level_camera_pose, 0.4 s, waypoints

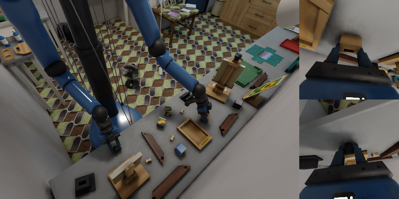R -157 817 288, 31 81 -49, 84 1 54, 32. L 383 801 502, 44 88 -17, 38 -1 93, 53. Base. Camera 1639, 2 79 61, 100 -3 0
R461704322531581451584501554032 L596700375544588483538499593053 B500500500

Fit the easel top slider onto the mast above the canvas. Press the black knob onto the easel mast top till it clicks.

R461701322531581450584501554000 L596697375544588483538499593044
